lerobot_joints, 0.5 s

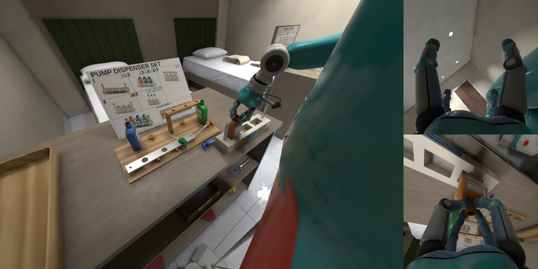R joints -24 66 -3 115 57 -59 -42, 288 -490 918, 29 7 -96, 47 86 20, 16, tips 0 -14 122, 15 0 122, 0 16 122, -15 0 122. L joints 43 -7 2 118 -39 73 -116, 228 105 1492, -71 -41 57, -59 79 -17, 126, tips 0 73 123, 73 0 123, 0 -73 123, -73 0 123. Torso joints 610. Base. Head -52 41. Camera 128 -66 1211, 47 -59 -66, -78 -62 0
{"right_j1.pos": -23.7, "right_j2.pos": 66.2, "right_j3.pos": -3.3, "right_j4.pos": 115.2, "right_j5.pos": 57.1, "right_j6.pos": -58.7, "right_j7.pos": -41.6, "right_grip.pos": 13, "right_thumb_x.pos": 0.0, "right_thumb_y.pos": -14.2, "right_thumb_z.pos": 122.2, "right_index_x.pos": 14.7, "right_index_y.pos": 0.0, "right_index_z.pos": 122.0, "right_middle_x.pos": 0.0, "right_middle_y.pos": 15.5, "right_middle_z.pos": 122.2, "right_ring_x.pos": -15.1, "right_ring_y.pos": 0.0, "right_ring_z.pos": 122.3, "left_j1.pos": 42.8, "left_j2.pos": -7.1, "left_j3.pos": 2.0, "left_j4.pos": 118.1, "left_j5.pos": -38.8, "left_j6.pos": 73.2, "left_j7.pos": -116.1, "left_grip.pos": 100, "left_thumb_x.pos": 0.0, "left_thumb_y.pos": 72.7, "left_thumb_z.pos": 123.1, "left_index_x.pos": 72.8, "left_index_y.pos": 0.0, "left_index_z.pos": 123.1, "left_middle_x.pos": 0.0, "left_middle_y.pos": -72.8, "left_middle_z.pos": 123.1, "left_ring_x.pos": -72.8, "left_ring_y.pos": 0.0, "left_ring_z.pos": 123.1, "t1.pos": 609.5, "forward.pos": 0.0, "left.pos": 0.0, "turn_left.pos": 0.0, "pan.pos": -51.7, "tilt.pos": 41.4}

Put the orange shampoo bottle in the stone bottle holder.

{"right_j1.pos": -23.0, "right_j2.pos": 65.3, "right_j3.pos": -4.5, "right_j4.pos": 113.8, "right_j5.pos": 56.3, "right_j6.pos": -58.1, "right_j7.pos": -42.3, "right_grip.pos": 1, "right_thumb_x.pos": 0.0, "right_thumb_y.pos": -10.2, "right_thumb_z.pos": 120.0, "right_index_x.pos": 7.6, "right_index_y.pos": -2.0, "right_index_z.pos": 118.3, "right_middle_x.pos": 0.0, "right_middle_y.pos": 9.2, "right_middle_z.pos": 119.3, "right_ring_x.pos": -8.1, "right_ring_y.pos": -2.0, "right_ring_z.pos": 119.3, "left_j1.pos": 42.8, "left_j2.pos": -7.1, "left_j3.pos": 2.0, "left_j4.pos": 118.0, "left_j5.pos": -38.8, "left_j6.pos": 73.2, "left_j7.pos": -116.2, "left_grip.pos": 100, "left_thumb_x.pos": 0.0, "left_thumb_y.pos": 72.7, "left_thumb_z.pos": 123.1, "left_index_x.pos": 72.8, "left_index_y.pos": 0.0, "left_index_z.pos": 123.1, "left_middle_x.pos": 0.0, "left_middle_y.pos": -72.8, "left_middle_z.pos": 123.1, "left_ring_x.pos": -72.8, "left_ring_y.pos": 0.0, "left_ring_z.pos": 123.1, "t1.pos": 609.5, "forward.pos": 0.0, "left.pos": 0.0, "turn_left.pos": 0.0, "pan.pos": -51.6, "tilt.pos": 41.3}
